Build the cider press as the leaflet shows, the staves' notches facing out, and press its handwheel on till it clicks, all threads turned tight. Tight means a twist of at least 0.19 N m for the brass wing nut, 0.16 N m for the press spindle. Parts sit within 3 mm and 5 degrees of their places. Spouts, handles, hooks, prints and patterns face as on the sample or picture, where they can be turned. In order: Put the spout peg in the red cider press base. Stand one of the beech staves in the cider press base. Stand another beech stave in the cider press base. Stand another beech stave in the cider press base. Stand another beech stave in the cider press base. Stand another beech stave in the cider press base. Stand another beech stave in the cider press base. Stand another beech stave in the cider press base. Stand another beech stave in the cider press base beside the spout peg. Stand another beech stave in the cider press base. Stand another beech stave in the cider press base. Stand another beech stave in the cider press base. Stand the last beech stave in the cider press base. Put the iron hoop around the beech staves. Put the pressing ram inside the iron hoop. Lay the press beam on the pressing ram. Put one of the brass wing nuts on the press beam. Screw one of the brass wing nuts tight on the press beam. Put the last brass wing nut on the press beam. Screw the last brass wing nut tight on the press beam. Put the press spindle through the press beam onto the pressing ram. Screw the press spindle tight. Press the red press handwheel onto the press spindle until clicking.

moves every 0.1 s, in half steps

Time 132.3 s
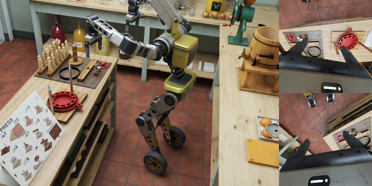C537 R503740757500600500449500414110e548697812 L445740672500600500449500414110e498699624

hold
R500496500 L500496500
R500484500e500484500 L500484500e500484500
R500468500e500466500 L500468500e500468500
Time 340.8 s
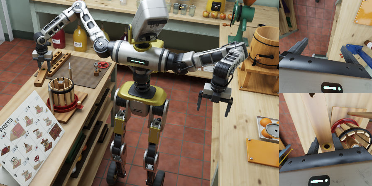C537 R372765656500600500600500500041e426677688 L596713511500600500596500471110e628671571

B446499520
R500498500 B441499522
L503498503 B437499524
B434498525
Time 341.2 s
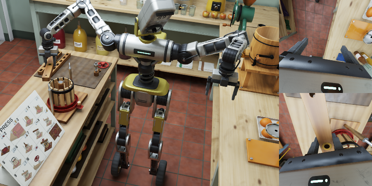C537 R377765671500600500600500507041e429677706 L611713542500600500597500478110e639671602

B435498525
B438498523
B443499521
B450499519
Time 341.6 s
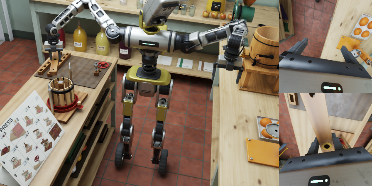C537 R381765687500600500599500514041e430677725 L623713574500600500599500484110e647671637

L500502497 B459500516
L499502496 B470500512
R500498497 B481500507
hold
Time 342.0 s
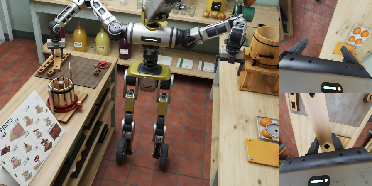C537 R383765694500600500599500517041e431677735 L628713589500600500599500487110e651671655

hold
hold
hold
hold
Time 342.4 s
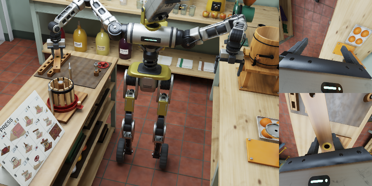C537 R383765693500600500599500517041e431677735 L628713588500600500599500487110e651671655

hold
hold
R504492487500502500500
R510486473500506500500
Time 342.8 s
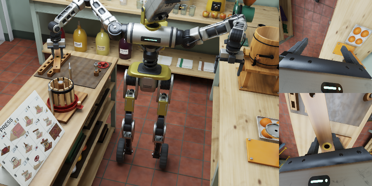C537 R383765693500600500599500516041e431676735 L628713588500600500599500487110e651671655

R517476449500512500500
R523466426500518500500
R530460411500520500500
R530458405497522500500
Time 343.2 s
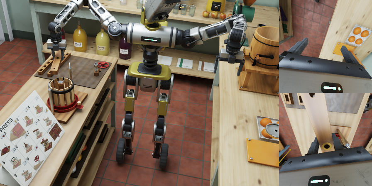C537 R388757675500600501600500502041e428673730 L628713588500600500599500487110e651671655

R531460404497524500500
R533462402499526499500
R531464401500526500500
R531466401500524500500
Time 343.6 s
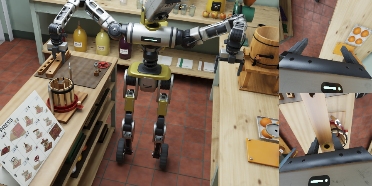C537 R395749654500600501599500483041e422672719 L628713588500600500599500487110e651671655

R531476404497522500500
R527486414497520500500
R518500439497514500500
R510510467497508500500
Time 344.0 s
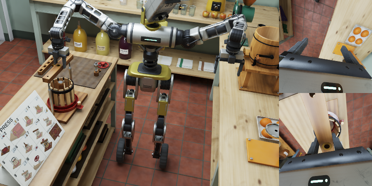C537 R400747639500600501596500471041e415675708 L628713588500600500599500487110e651671655

R504508487
hold
hold
hold
R500506500501500501500
